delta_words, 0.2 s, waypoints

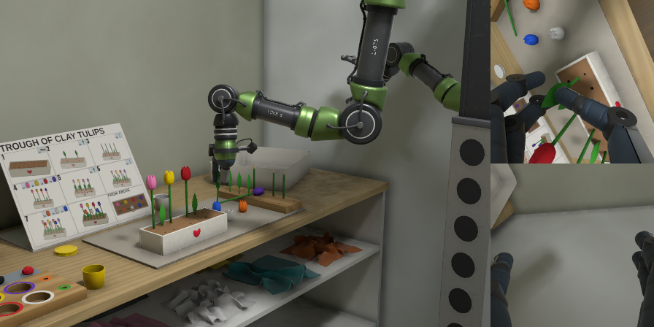R 353 238 2222, -60 12 79, -8 -99 9, 126, tips 0 -75 146, 12 74 147, -12 74 147. L -66 453 1668, -11 87 48, 18 49 -85, 2, tips 0 -8 136, 12 -37 147, -12 -18 149. Base. Camera 611, 0 23 97, 100 0 0

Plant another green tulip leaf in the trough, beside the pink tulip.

R right 0 tipaway 0t500500500i500500500m500500500 L left 41 down 2 near 52 tipnear 1 tipleft 1 close 2t500495497i500500500m500514495
